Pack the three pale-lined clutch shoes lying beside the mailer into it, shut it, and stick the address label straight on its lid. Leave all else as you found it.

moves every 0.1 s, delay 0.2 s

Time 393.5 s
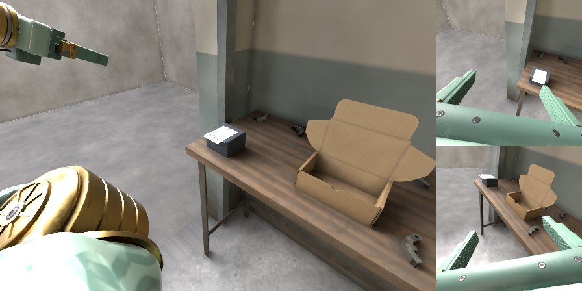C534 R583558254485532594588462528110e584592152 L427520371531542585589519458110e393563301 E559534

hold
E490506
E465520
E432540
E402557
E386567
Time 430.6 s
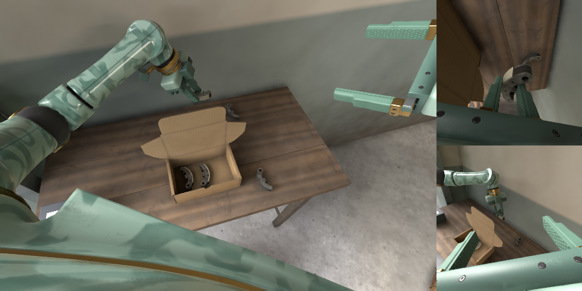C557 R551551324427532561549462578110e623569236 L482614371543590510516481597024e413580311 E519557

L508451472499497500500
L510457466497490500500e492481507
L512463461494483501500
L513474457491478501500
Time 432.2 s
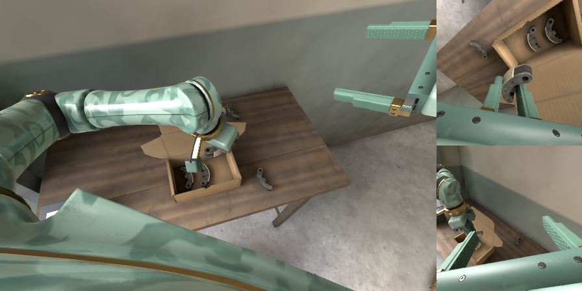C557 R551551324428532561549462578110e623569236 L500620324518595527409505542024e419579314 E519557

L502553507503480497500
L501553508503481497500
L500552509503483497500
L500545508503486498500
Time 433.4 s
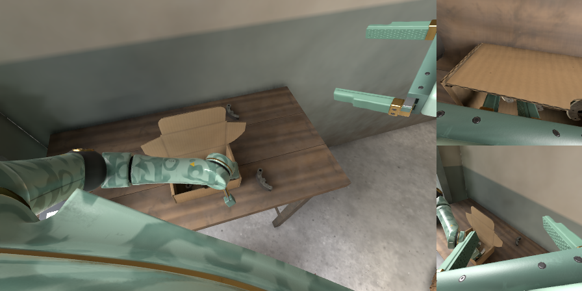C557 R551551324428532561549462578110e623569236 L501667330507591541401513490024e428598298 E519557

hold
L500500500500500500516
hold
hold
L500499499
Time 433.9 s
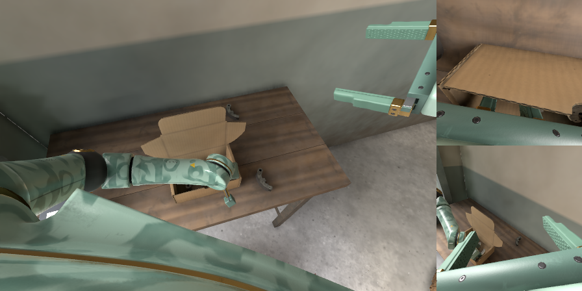C557 R551551324427532561549462578110e623569236 L501667330507591541401513490040e428598298 E519557

L500498499
L499491499
L498482497
L497472493e491496503
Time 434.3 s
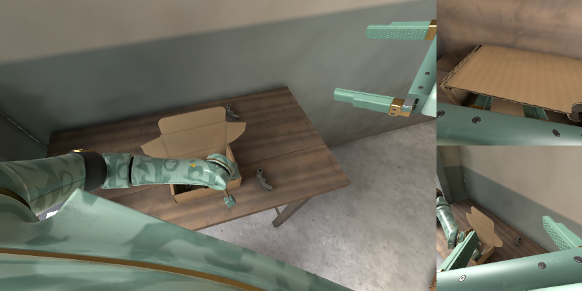C557 R551551324427532561549462578110e623569236 L501666329507591541401513490040e427598298 E519557

L495465490500500500512e489495503
L493460489e489496502
L491459489e489496501
L491458494e492495503
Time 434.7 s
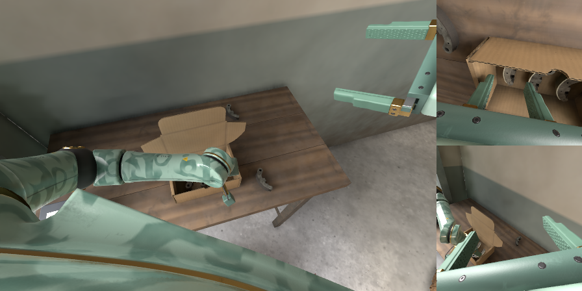C557 R551551324427532561549462578110e623569236 L499653326508591541401513490052e424597299 E519557

L492461499e495494505
L492468499e496495505
L493477496
L496488497
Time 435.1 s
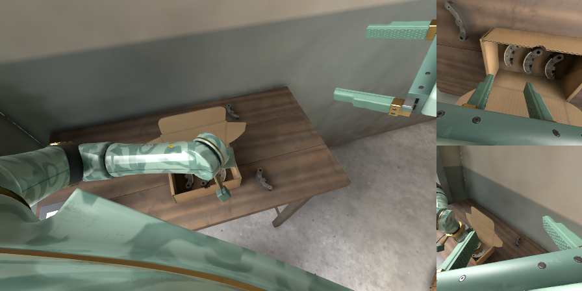C557 R551551324427532561549462578110e623569236 L495635323508591541401513490052e419594301 E519557

L499496498
hold
L500500500
B500500501
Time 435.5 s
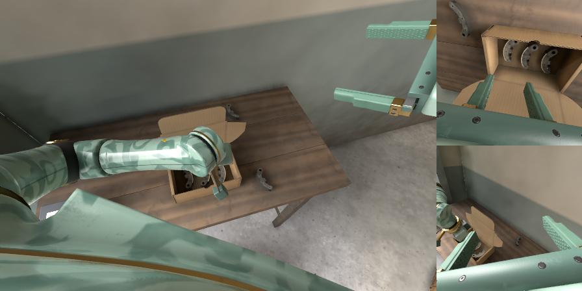C557 R551551324427532561549462578110e623569236 L494631323507591541401513490052e419593301 E519557

B499500507
B499501519
B498502532
B497503544
B496503555
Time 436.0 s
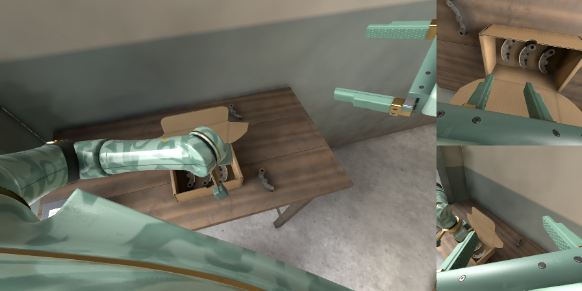C557 R551550324427532561549462578110e622569238 L494631323507591541401513490052e417593300 E519557

B495503564
B494504569
B494504572
B495504573
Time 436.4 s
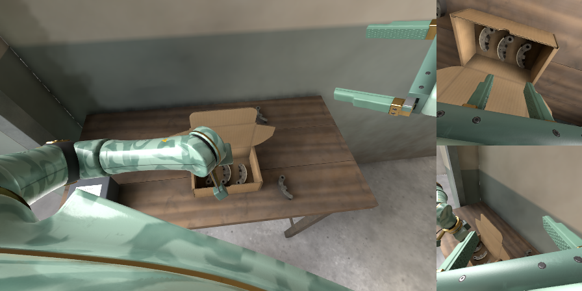C557 R551551324427532561549462578110e623569236 L494632323507591541401513490052e419593301 E519557

B495504572
B495503568
B496503559
B496503550
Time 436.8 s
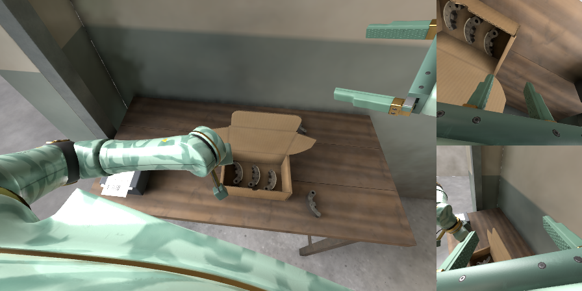C557 R551551324427532561549462578110e623569239 L494632323507591541401513490052e417593298 E519557

B497502539
B498501528
B499501514
hold
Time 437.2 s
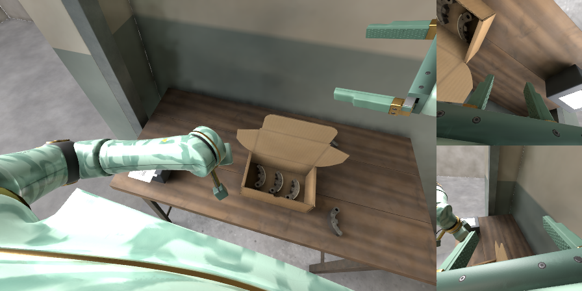C557 R551550324428532561549462578110e623569236 L494631323508591541401513490052e419593301 E519557

hold
hold
hold
R501501500500500500460 L500500500500500499478
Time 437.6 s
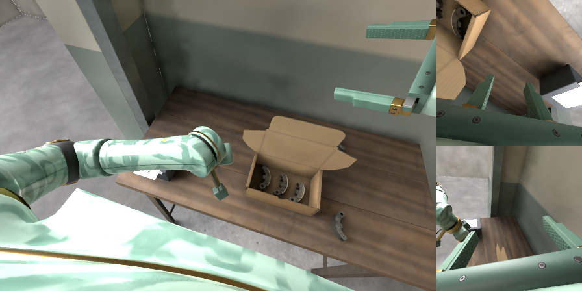C557 R551551324427532561549462578110e623569236 L494631323507591541401513490052e419593301 E519557

R506509499500500500460 L501500502499498496500
R512520499500500500460 L503500504497497493500
R519531499498499499460 L504500507493495488500
R524540499496498498500 L504500508490492485500
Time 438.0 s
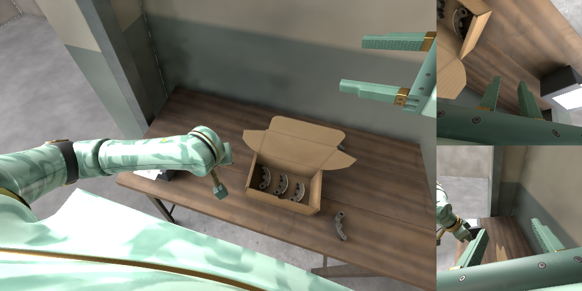C557 R553553323428532561549462578070e623570233 L495632323510591540402517488030e417593301 E519557

R526546499491497497500 L505500509486490482500
R527548498487496495500 L506500508483489481500
R528549498485495494500 L505499507481488482500
R529548498485495494500 L505498506479488484500
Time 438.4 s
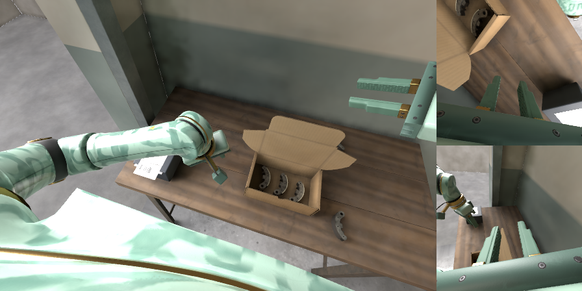C557 R564572323427540555545468583030e624571227 L497632327528592526411535471030e410590300 E519557

R529547497487496494500 L506498506479488484500
R530546497488497494500 L507498506479488484500
R531546497489497495500 L507499507479488484500
R530545497490498495500 L508498509480488483500
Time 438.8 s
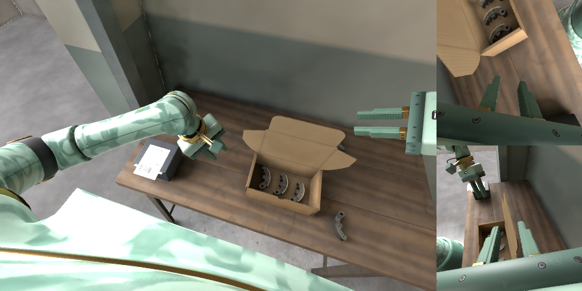C557 R576593323427556540537483591030e624570229 L500631330548588504429542443030e406589299 E519557

R530545497491498495500 L509498512480489482500
R528543497492498495500 L509498514480490481500
R521537498492498496500 L509498517481491480500
R513527499493499496500 L509498519481493479500
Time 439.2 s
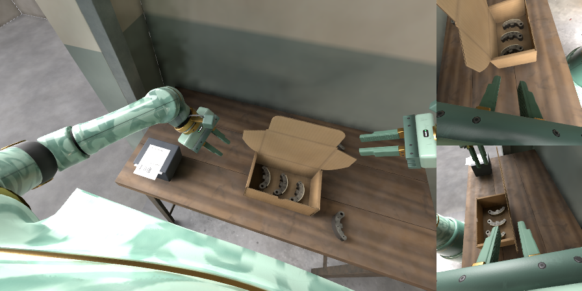C557 R588611322430565530533493594030e623570233 L503631333567574491449537422030e406590297 E519557

R506514499 L509498521480496479500
R502504499 L509498522479498480500
L509499518480499484500
L508499514482500488500
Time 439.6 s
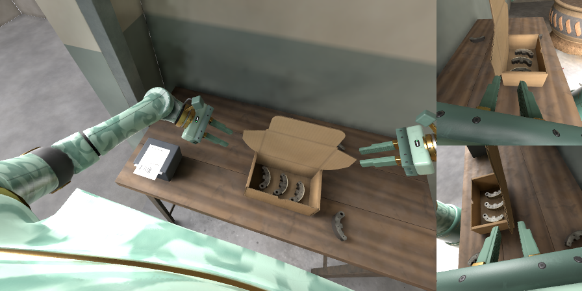C557 R595623321433570522531500595030e621571238 L507630343589541479468521408030e418595298 E519557

L507499508486501492500
L505499503490502496500
L502500500494501498500
hold
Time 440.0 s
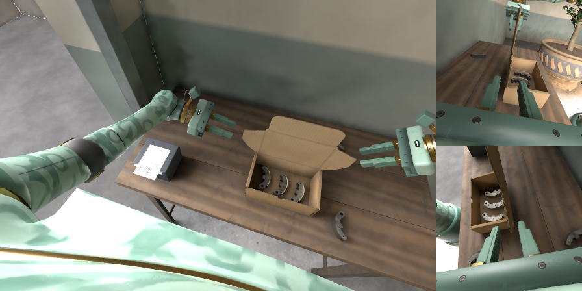C557 R595623321433571522531500595030e621571238 L511630348594519470469503405030e430594304 E519557

hold
hold
R491508503 L513503495
R482517505500499500500 L526505491501500500500
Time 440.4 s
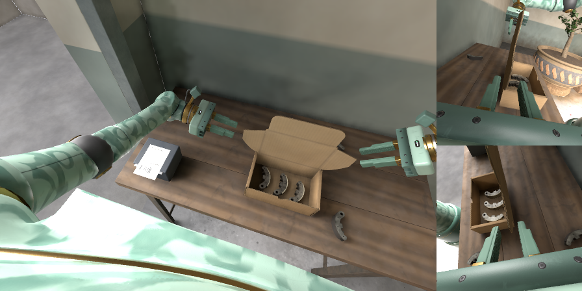C557 R595623321433571522531500595030e621571238 L511630349594517469469500405030e431594304 E519557

R479520505 L530506489
R481518506 L528506490501499501500
R483515505500503499500 L522504491500497501500
R486513502500506499479 L517503492500494500478
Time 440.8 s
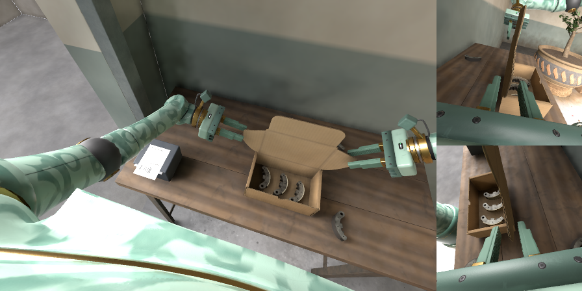C557 R588630323432570522530500595030e617576241 L521632345594517470469501405030e437596303 E519557

R491507499500513500500 L509502494500487500500
R497502497500520500500e502511471 L502500495500481500500
R498500495501522499500 L498499495501478500500
R498500496501522499500 L498499496501477499500
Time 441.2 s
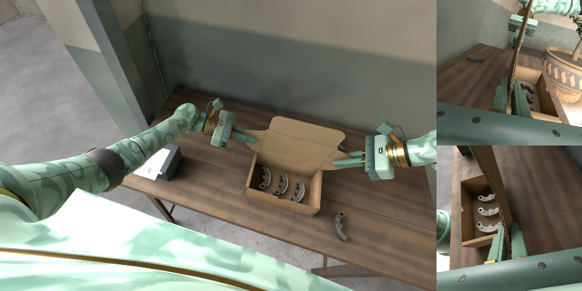C557 R583635324437571531544500590008e616580234 L528633342597518483483500401007e432602293 E519557

R497500497500523500500 L499499497500476499500
R497499497500523501500 L500499497499477500500e491512463
R496500497500523500497 L501499497500477500500
R496500497500523500500 L501500496500476499500
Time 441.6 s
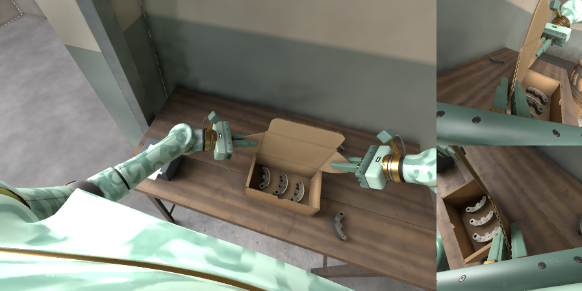C557 R582635323449571548569499573009e617582226 L528634341598518513513501401007e426606281 E519557

R497500498500523500505 L502500495500477499500e510510463
R497500499500522500500 L501499496500479499500e529512449
R498500499500513501500 L500500498500487499500e527508460
R499500499500505501540 L500500500500495500540e512502485
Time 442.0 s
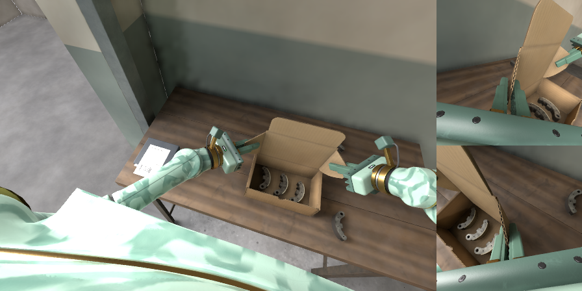C557 R581634322471571564591499542007e614587216 L528633338586517548549501413007e430612260 E519557

R499500500500501500540 L500501501499499500540e503501497
R499500501500500500540 L500501501499500500540e501500499
R499500500500500500540 L500500499500500500538e501500499
R500500499500500500534
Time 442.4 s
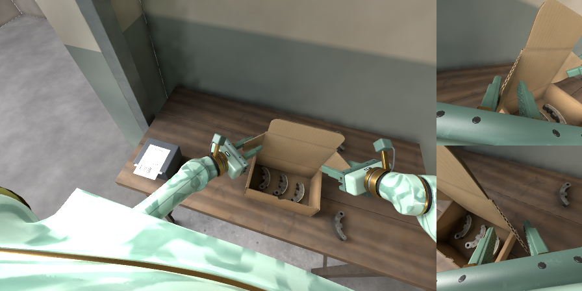C557 R580634321476570567594499534062e613588215 L528633338582517555556501417053e433613256 E519557

hold
hold
hold
R499499501501498501500 L502499501500501500500
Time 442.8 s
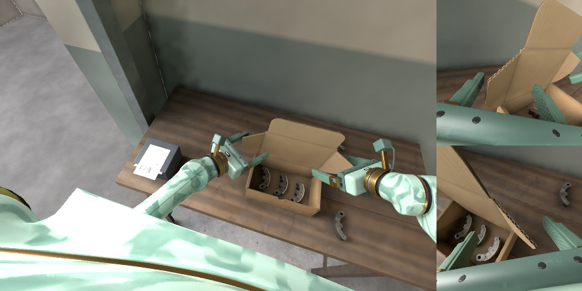C557 R580634321476570567594500534110e613588215 L528633338582517555556501417082e433613256 E519557

R495497504508491504500 L507496504502507500500
R491495508514484507500e503497498 L511496507503513500500e475489556
R491494510517482508500e497503500 L510497510503515500500e484488552
R493494510518483509500e491509503 L509497511503515500500e502493531
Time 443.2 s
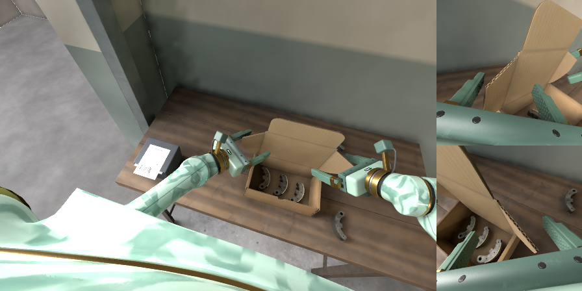C557 R578633323463561570589500546110e614588216 L531632340587515547547503412082e428611269 E519557

R492494508518482509500e485515508 L510494509504515500500
R491492507519482509500 L511494507504515500500
R486489506518483510500 L514493503503515499500
R481488505516485510500 L517492496502515498500
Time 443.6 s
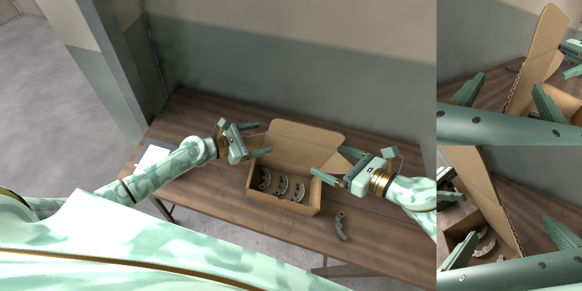C557 R575631327438536570574495567110e608593219 L535630344595514527526508404082e431608280 E519557

R475487502514488510500 L520490486502514497500
R469486499512490511500 L525489478502514496500
R467489499508492510500 L526491478501511495500
R462492499505492507500 L528492476500509495500
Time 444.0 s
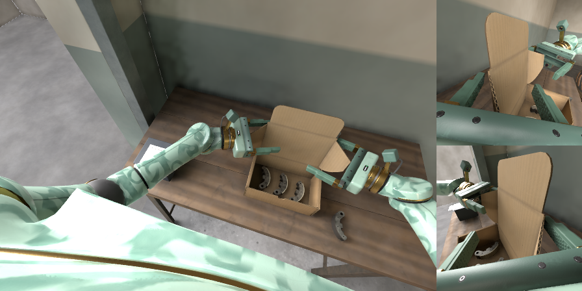C557 R567626328423512563562490577110e601598225 L543626340599509507506510401084e438606286 E519557

R459494497503492504500 L529493474500508496500
R477496493502495501500 L514497483
R481501486503495499500 L507500478503502499500
R485505479505496498500 L500504475505502498500
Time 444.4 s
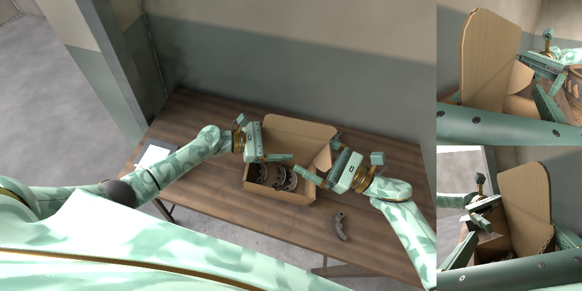C557 R557623326419502559559491580110e596601224 L550624332600503499499510401082e444607283 E519557

R489509475506498498500 L494509475506501498500
R490513474506498498500 L493512475506501499500
R491516475504497498500 L493516476504503500500
R492518477502496498500 L494519478502504501500
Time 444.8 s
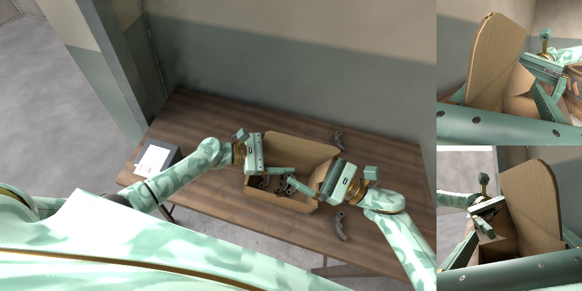C557 R552627317418500557556482581110e595603218 L549627322600500498498520402083e442610276 E519557

R496521476497492498500 L492523479498508504500
R500522475491488497500 L490525480493513508500
R503516483492490498500 L492519487493511507500
R502507492496495499500 L496509495496505504500
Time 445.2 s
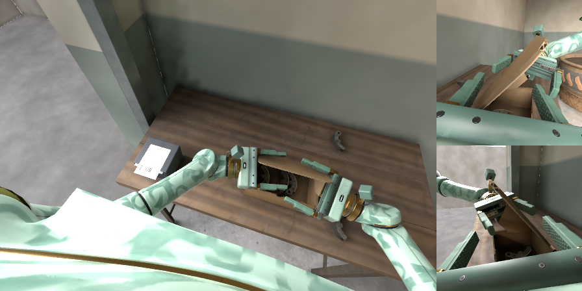C557 R551634308412505547546482587110e597602216 L545635313599505487486520403082e438610275 E519557

R500501497 L498502498
hold
hold
hold
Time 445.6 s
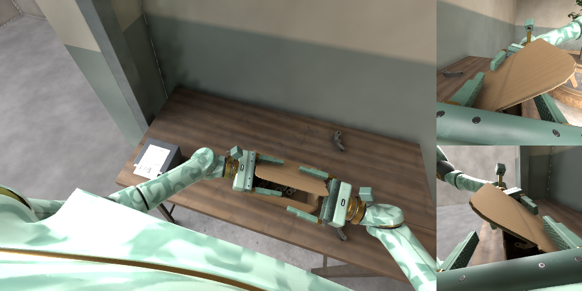C557 R551636305410507543541485590110e598601217 L543637311598508482481516403082e437610277 E519557

L483496508499500499500
L465493517
L454493520500500499500
L454497518503500500500
L466501515513499503500
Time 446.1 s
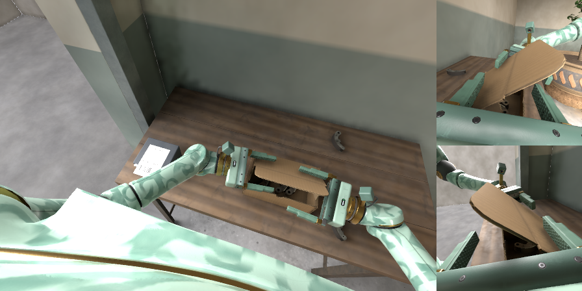C557 R551636305410507543541485590110e598601217 L534635316598507482481516403082e428608278 E519557

L482504513524497505490
L491504511528496506500
L494504509529496506500
L499504508529496506500
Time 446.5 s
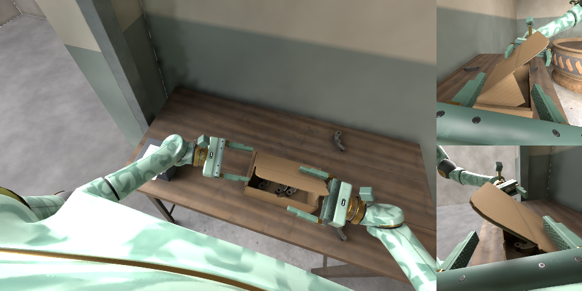C557 R551636305410507543541485590110e598601216 L522636322598514486482533407072e422607278 E519557

L503504507528496506500
L509503504523497506500
L515504502516498504500
L522504499509499502500
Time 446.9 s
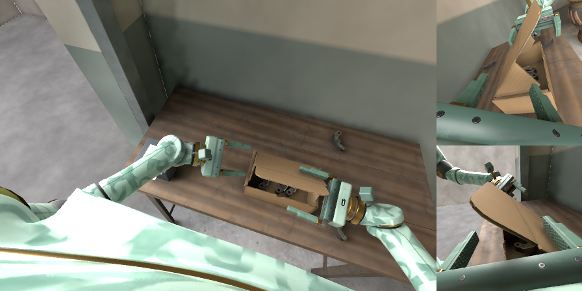C557 R551636305410507543541485590110e598601217 L521638326596527502482571432072e420608273 E519557

L528505497
L531504496
L530504496499499500460
L519502498500499500460
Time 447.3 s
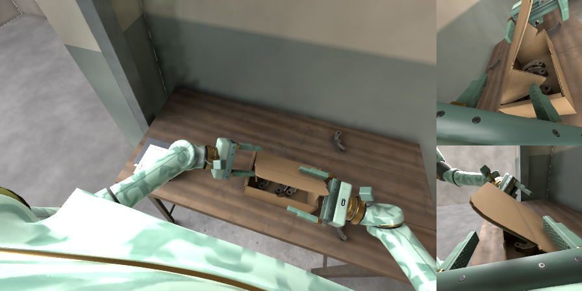C557 R551636305410507543541485590110e598601217 L531640326595529507480578440072e429610273 E519557

L506501499500500500460
L500500500500500500475
hold
hold
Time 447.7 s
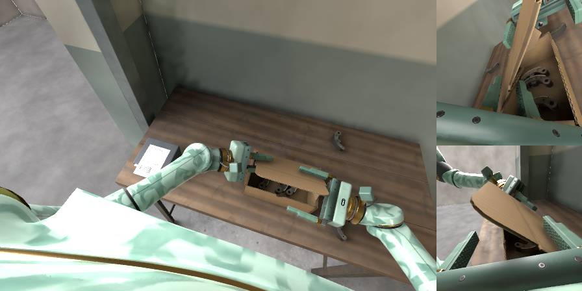C557 R551636305410507543541484590110e598601217 L538641325595529507481578440010e433610273 E519557

hold
L499500500499500499497
hold
hold
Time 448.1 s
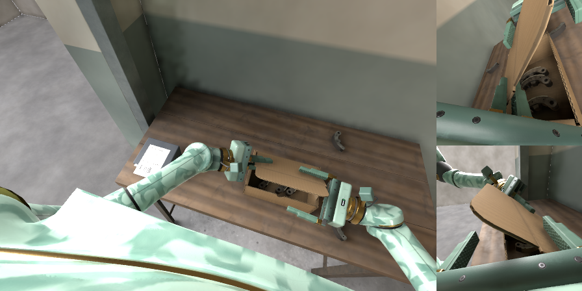C557 R551636305410507543542485590110e598601217 L538641325595530507480578441009e433610274 E519557

R504484502497501494500
R508468503494503488500
R510462503494503486500
R509462504494503485500
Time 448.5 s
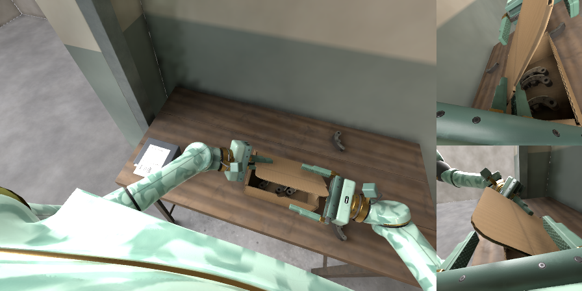C557 R552629306412517544542485589110e604597213 L538641325595530507479578441009e433610274 E519557

R502467507492504482500e528472504
R494473510491505479500e524474515
R489477512491505477500e519477527
R487482514490506475500e510483539 L499500500498499499500
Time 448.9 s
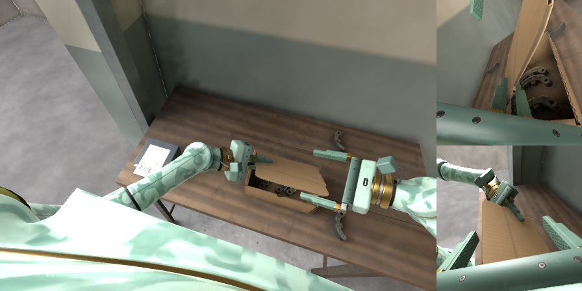C557 R553615309423545545543483589110e616585215 L538641325595530507479578441009e433610274 E519557

R489492521489507474500 L499498501496499500500
R492502527489507475500 L499497502494499500500
R493507526490506477500 L499497502494500500500
R493508518492505481500 L500497502494500500500
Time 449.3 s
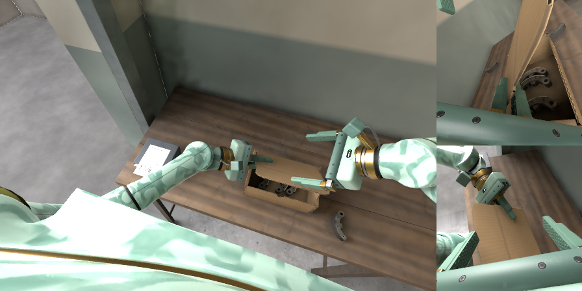C557 R548612317450576541544481588110e617580236 L538640326595532506479575438009e432610275 E519557

R494510504496503488500
R495513492
R496518487
R496524487
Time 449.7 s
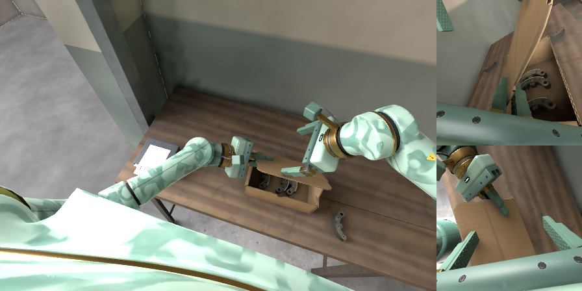C557 R545615320467587537544479587110e613578248 L538640326594533504478572434009e432609277 E519557

R497527492 L499499500
R499529496 L499499500500499498500
R501529502
R503528506 L500499500500500498500
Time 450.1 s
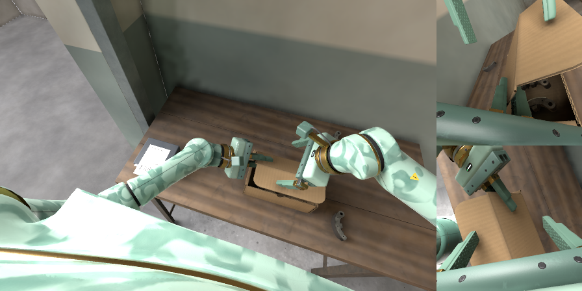C557 R544627317466586537544480587110e611583243 L538640326594533505478573436009e432609276 E519557

R504525510 L500500499501500498500
R504521513 L499500499502499498500
R505517514 L499501498503499498500
R504512512 L499503497504500497500
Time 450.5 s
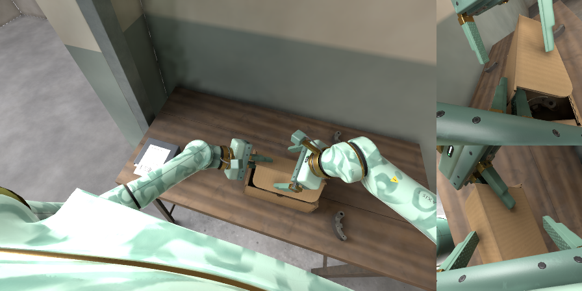C557 R545636320466587537544480587110e609586243 L538641326595531506479576438009e432610275 E519557

R502510505 L499504496507500496500
R500509499 L498506495509500496500
R499507496 L498508494511500496500
R498505493 L498509494512500495500
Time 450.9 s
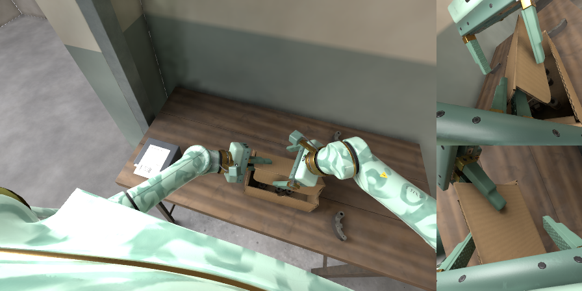C557 R546641323466587537544480588110e606588244 L538642325596526510483584448009e434611270 E519557

R496501489 L498509494511500495500
R494498483500500500500 L498509495509500496500
R490493472499500501500 L499506496505500498500
R487491462497500501500
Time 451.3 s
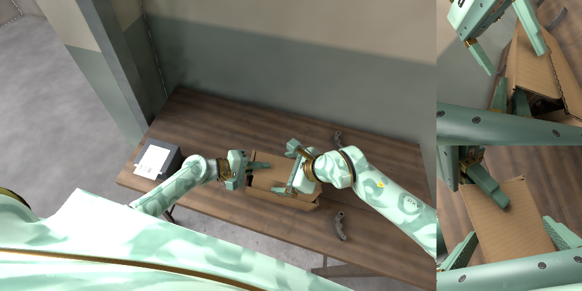C557 R544643318467587537544480588110e607588241 L537645323597518514488592464009e438612264 E519557

R489494462494500502500
R492499467492500503500e504501487 L499502498499500499509
R496500481494500502500
hold
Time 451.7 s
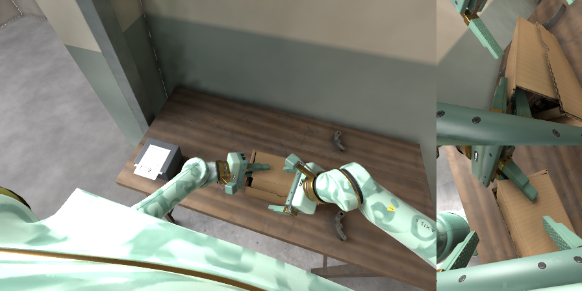C557 R540640303464588530544487589110e610588234 L537646323597517514488593465018e438612263 E519557

L500500500499500500497
hold
R500500500
L497500499
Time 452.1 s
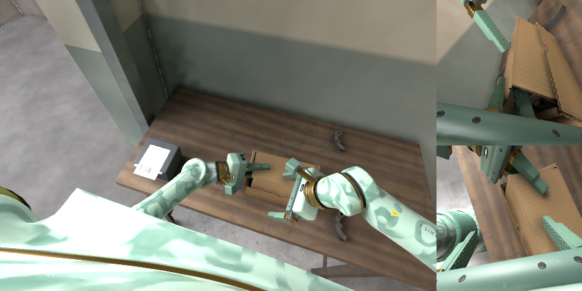C557 R540640301464589528544490589110e610588233 L537646323597517514489593464015e439612263 E519557

L484497497
R500501499 L468493495
R498508496 L461491494
R497517493 L463491495501500500503
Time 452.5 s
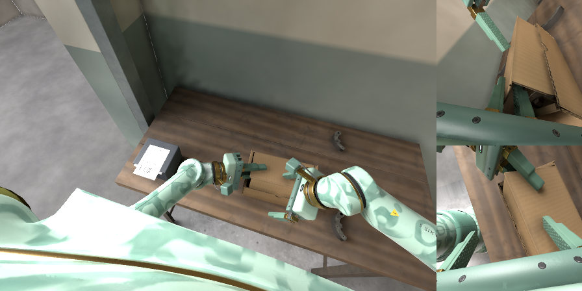C557 R540640301464589529544490589110e610588233 L530645322597518514489593464015e432612261 E519557

R497521493 L470493498500497502500
R498522494 L476494500499494505540e477495487
R499517496 L468499500498491508540
R499512497 L456502500498488510528
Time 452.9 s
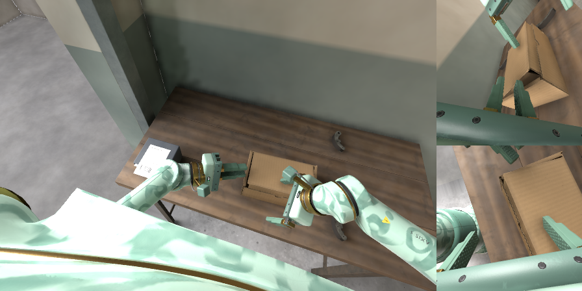C557 R539648299464589529544489589110e608591231 L516642320596522519486592463048e420610256 E519557

R499506498 L449504499498485511500
R499500499 L446504498498483512500e470483468
R500488499 L447502497497482513500e485485457
R503477501500499501500 L446500496497480514500e501488446
